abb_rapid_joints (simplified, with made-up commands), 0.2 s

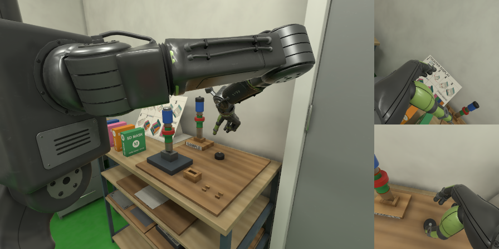R joints 104 54 -124 96 -126 38 -74, 597 -279 950, 20 40 -90, 86 -50 -3, 60, tips 15 9 124, 24 85 125, 6 85 125, -10 40 66, -21 39 59. L joints 10 47 34 135 69 -71 85, 429 298 1220, 53 -81 -25, -84 -54 -3, 96, tips 15 12 123, 21 -106 124, 4 -106 125, -13 -107 122, -28 -104 102. Torso joints 444. Base. Camera -175 -440 1213, 88 38 -29, 39 -92 -1
T_ROB_R: MoveAbsJ [103.6,54.2,-124.4,96.3,-126.5,37.7,-74.5], v10, fine, tool0;
T_ROB_R: g_MoveTo 60.4;
T_ROB_R: Set_thumb [15.0,9.5,124.4];
T_ROB_R: Set_index [23.8,84.9,125.5];
T_ROB_R: Set_middle [6.2,84.8,124.9];
T_ROB_R: Set_ring [-9.7,40.2,65.9];
T_ROB_R: Set_little [-21.5,39.0,59.1];
T_ROB_L: MoveAbsJ [10.2,47.2,34.0,135.0,69.4,-70.5,85.5], v10, fine, tool0;
T_ROB_L: g_MoveTo 96.0;
T_ROB_L: Set_thumb [15.0,12.0,123.1];
T_ROB_L: Set_index [21.1,-105.6,124.2];
T_ROB_L: Set_middle [4.0,-106.2,125.3];
T_ROB_L: Set_ring [-12.6,-106.9,121.5];
T_ROB_L: Set_little [-28.1,-104.4,102.2];
Set_torso [444.5];
Set_base [0.0,0.0,0.0];

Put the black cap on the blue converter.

T_ROB_R: MoveAbsJ [93.5,55.4,-121.6,91.6,-134.6,25.3,-75.3], v300, fine, tool0;
T_ROB_R: g_MoveTo 61.3;
T_ROB_R: Set_thumb [15.0,8.9,124.4];
T_ROB_R: Set_index [23.7,84.3,125.5];
T_ROB_R: Set_middle [6.2,85.0,124.9];
T_ROB_R: Set_ring [-9.7,40.2,65.8];
T_ROB_R: Set_little [-21.3,39.0,59.2];
T_ROB_L: MoveAbsJ [10.8,47.7,33.8,134.8,69.6,-70.8,85.9], v20, fine, tool0;
Set_torso [441.2];
